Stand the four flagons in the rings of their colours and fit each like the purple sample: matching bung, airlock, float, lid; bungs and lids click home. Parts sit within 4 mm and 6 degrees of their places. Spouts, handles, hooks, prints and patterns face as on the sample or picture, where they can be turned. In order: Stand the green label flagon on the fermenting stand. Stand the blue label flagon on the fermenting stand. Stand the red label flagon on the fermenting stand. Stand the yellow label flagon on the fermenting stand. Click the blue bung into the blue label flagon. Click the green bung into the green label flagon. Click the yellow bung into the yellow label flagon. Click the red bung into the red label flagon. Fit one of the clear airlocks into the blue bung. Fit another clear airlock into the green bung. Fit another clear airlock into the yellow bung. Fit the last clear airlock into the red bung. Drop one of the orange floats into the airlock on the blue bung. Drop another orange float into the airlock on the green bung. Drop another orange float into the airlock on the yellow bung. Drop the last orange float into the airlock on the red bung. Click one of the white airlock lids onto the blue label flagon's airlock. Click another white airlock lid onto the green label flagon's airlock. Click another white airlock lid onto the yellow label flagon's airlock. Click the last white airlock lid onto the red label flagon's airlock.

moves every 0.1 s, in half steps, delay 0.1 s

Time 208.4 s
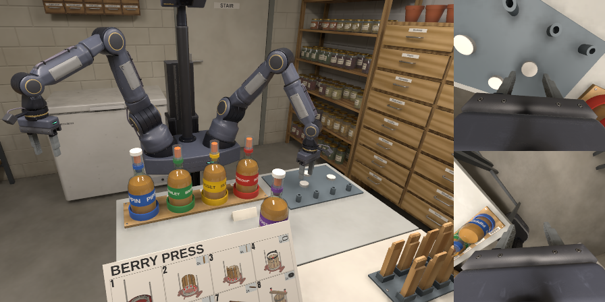C526 R350606461500600500402500518060e393520520 L592662522500600500422500437057e554538543

hold
L499498502
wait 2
L499514502
L501530503
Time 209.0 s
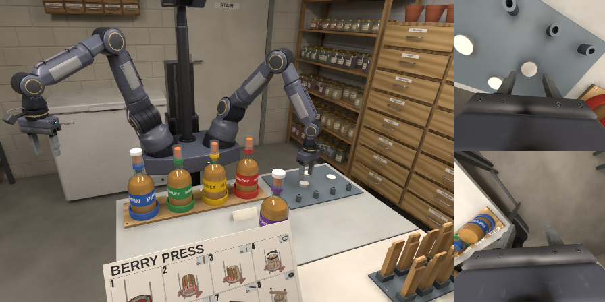C526 R350606461500600500402500518060e393520520 L592662522501600500422500437057e555538543

L501540503
L500540500
L499534502
L499524502
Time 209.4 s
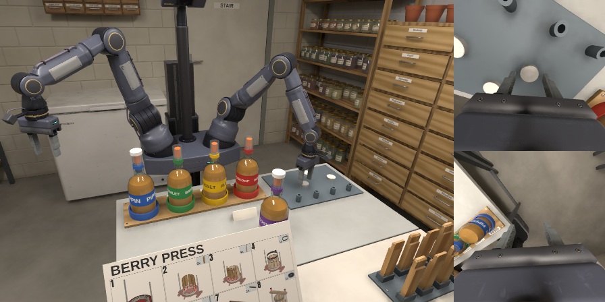C526 R350606461500600500402500518060e393520520 L592670522500600500422500437057e558543540

L499512502
hold
hold
L499498502500500500479
hold
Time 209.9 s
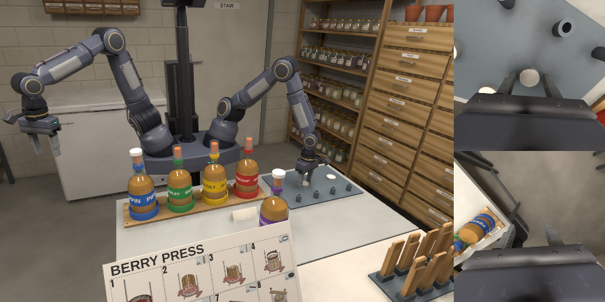C526 R350606461500600500402500518060e393520520 L592673522500600500422500437057e560545539

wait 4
L499498502500500500493
L499498502500500500504
hold
hold
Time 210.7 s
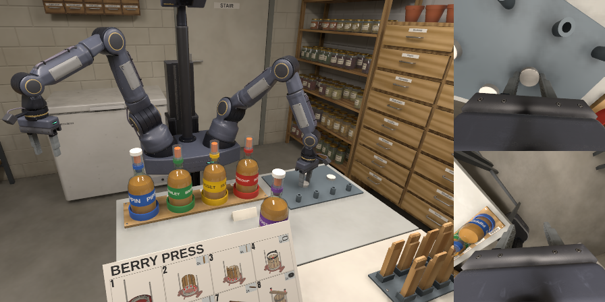C526 R350606461500600500402500518060e393520520 L592673522500600500422501437041e560545539

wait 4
L496476500
L490450498500502500500
L473426492500506500500
L455416488500508500500
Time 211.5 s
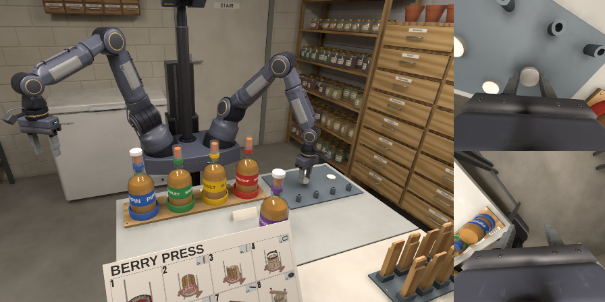C526 R350606461500600500402500518060e393520520 L591666522501600500422501438041e557541541

L442412485500510500500
L435414485499512502500
L433416484501512503500
L434418482502512501500
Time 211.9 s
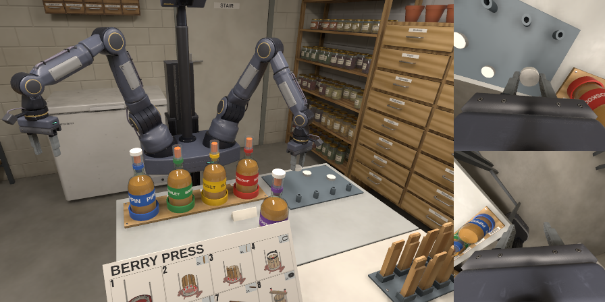C526 R350606461500600500402500518060e393520520 L578647518500600500417500444041e544528550

L432418481500512500500
L432416481500514500500
L432416483500514500500
L434418482499514502500
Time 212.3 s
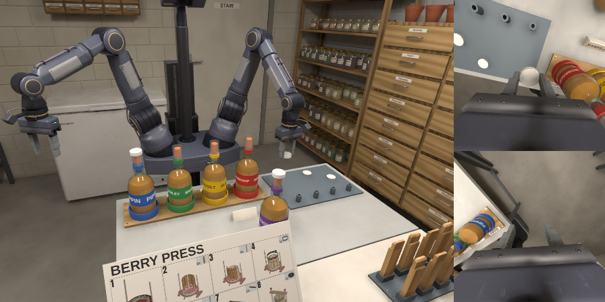C526 R350606461500600500402500518060e393520520 L564630514501600500412501453041e534521564

L432416481499514502500
L432416481502514501500
L430414481502514501500
L430416481499514502500
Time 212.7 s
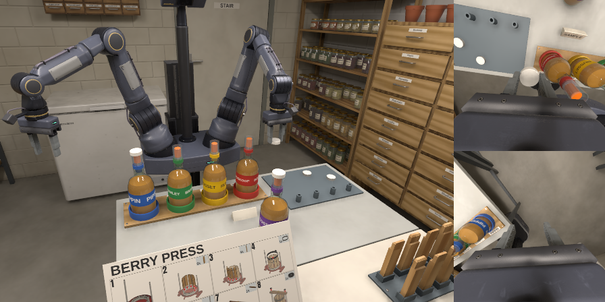C526 R350606461500600500402500518060e393520520 L549612510501600500407501462041e533520578

L428418482499516502500
L426424481500516500500
L421432477500516500500
L415444477500514500500
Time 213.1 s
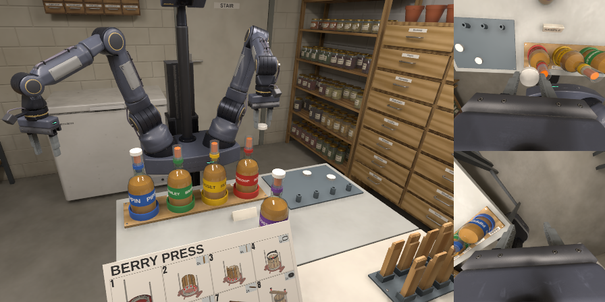C526 R350606461500600500402500518060e393520520 L533594505501600500404501473041e533520582

L405468473501514503500
L400494471501514503500
L397506473500514500500
L397508473498514499500e462492454
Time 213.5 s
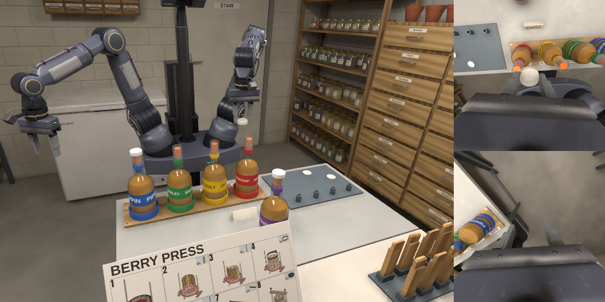C526 R350606461500600500402500518060e393520520 L513589499500600501401501483041e530519575

L397510473499514502500e454492451
L397510473499514502500
L397510473499514502500
L399508473499512502500
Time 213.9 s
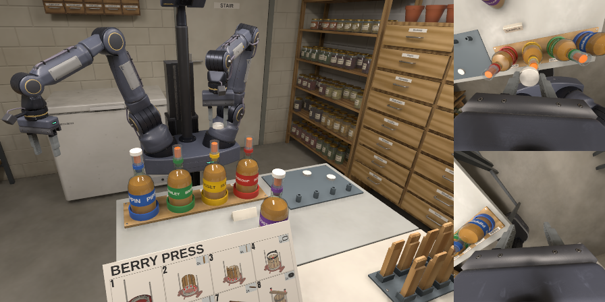C526 R350606461500600500402500518060e393520520 L487592492501600500400501495041e518517562

L397508473499512502500
L395510472497512501500
L403516473498510499500
L408520477500510500500
